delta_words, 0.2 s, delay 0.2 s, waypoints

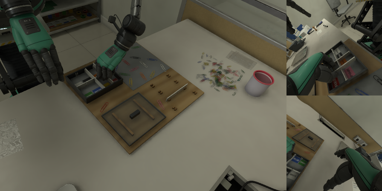R -211 402 426, 0 100 0, 64 0 -76, 96, tips 15 -12 123, 21 106 124, 4 106 125, -13 107 122, -28 104 102. L -74 564 575, -1 100 2, 75 -1 66, 0, tips 15 -40 124, 21 -54 124, 4 -54 122, -10 -40 66, -21 -39 60. Camera 609, 10 75 65, 99 -13 0

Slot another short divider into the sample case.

R right 0 L right 1 down 2 away 1 tipright 1t501492497i500503499m500503499r499500500l500500500
